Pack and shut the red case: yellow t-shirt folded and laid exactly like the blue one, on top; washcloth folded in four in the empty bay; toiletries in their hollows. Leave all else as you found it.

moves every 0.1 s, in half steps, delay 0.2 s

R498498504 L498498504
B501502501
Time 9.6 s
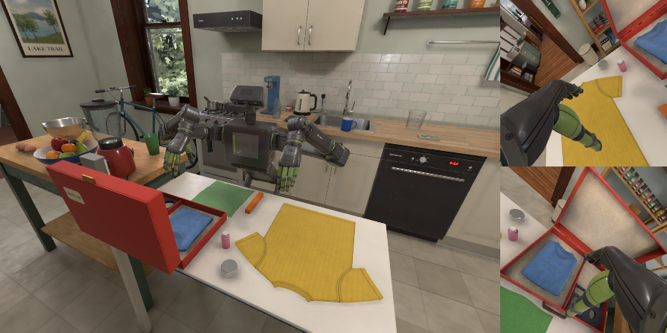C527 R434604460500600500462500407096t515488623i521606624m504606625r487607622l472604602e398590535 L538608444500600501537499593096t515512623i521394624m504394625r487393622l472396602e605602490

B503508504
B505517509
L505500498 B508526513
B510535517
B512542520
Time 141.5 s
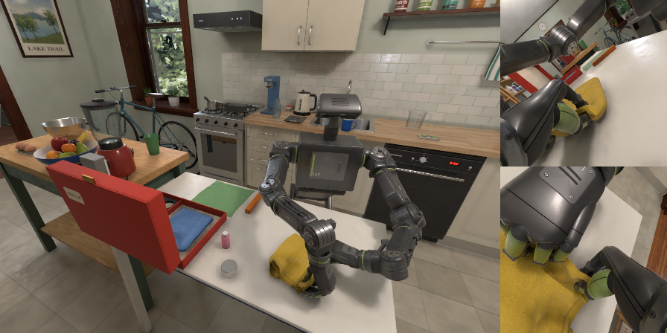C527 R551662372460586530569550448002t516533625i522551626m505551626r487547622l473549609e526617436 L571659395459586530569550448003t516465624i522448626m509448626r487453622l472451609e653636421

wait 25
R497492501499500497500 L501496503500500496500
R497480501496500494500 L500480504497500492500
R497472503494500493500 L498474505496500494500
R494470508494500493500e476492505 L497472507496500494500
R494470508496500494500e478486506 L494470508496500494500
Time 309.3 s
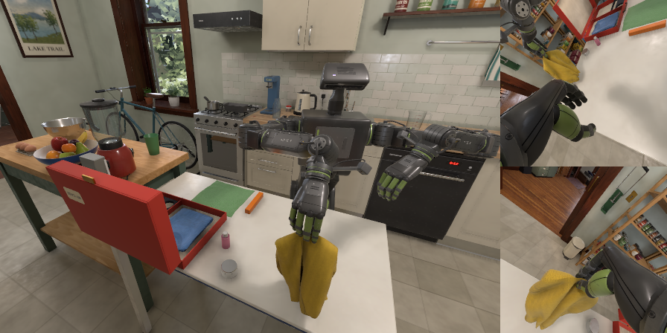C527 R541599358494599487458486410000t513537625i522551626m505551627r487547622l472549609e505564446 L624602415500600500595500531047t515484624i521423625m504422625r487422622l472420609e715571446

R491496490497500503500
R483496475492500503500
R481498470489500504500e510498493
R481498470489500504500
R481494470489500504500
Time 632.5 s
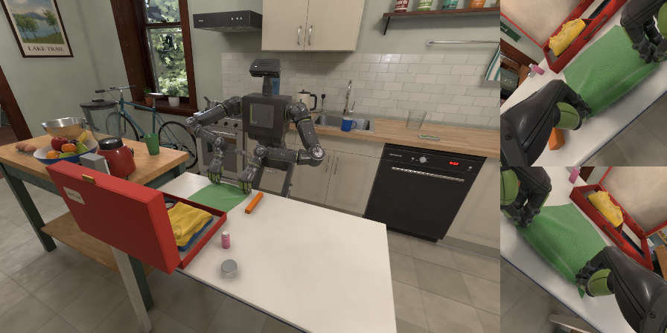C527 R459662526499600498471498404000t515540624i522550625m504548626r487547622l472549609e413602605 L498661506498600498561503579000t515456623i521450625m504451626r488453622l472450610e590618525

R495504496t507545472i496475486 L499504493m502514492
R495504496 L498504495
R495504496 L498504495
R496504498 L498504495
R497504497 L500504496
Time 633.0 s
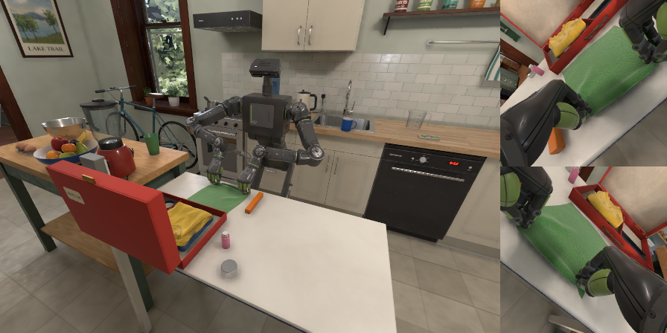C527 R458662524499600498471498404000t515540624i522549625m504548626r487547622l472549609e413601604 L496661504499600498561503579000t515455622i522450625m504452626r488453622l472450610e589618524

R495504496 L500504496i496526486
R495504496 L498504495
R497504497 L498504495i496526486
R497504497 L498504495
R497504497 L498504495t507465477
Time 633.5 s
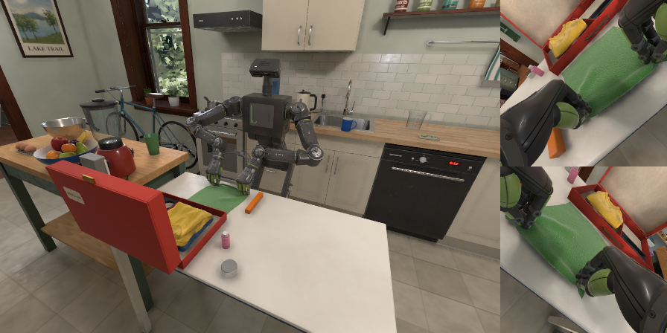C527 R458662523499600498471498404000t515540624i522549625m504548626r487547622l472549609e414601604 L495661503499600498561502579000t514453622i522450625m504454625r488453622l472450610e588618524

R497504497
L501504498
hold
L500504500
R499504502
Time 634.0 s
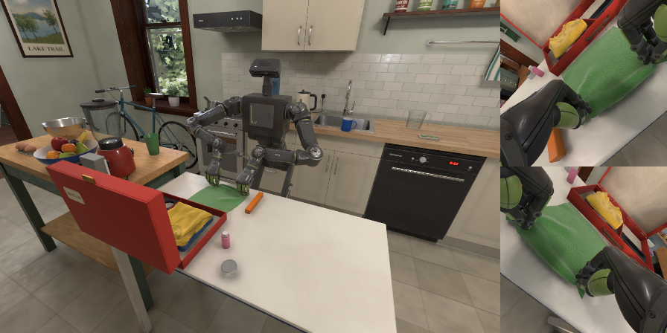C527 R457662522499600498471498404000t515540624i522549625m504548626r487547622l472549609e414601603 L495661501499600498561503580000t514453622i522450625m504454625r488453622l472450610e587618524

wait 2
R499500502 L501500503
R501496503 L503496503
R500494504 L503492503
R500490504 L503488503
R500488504 L501488503
R503486503 L501488503
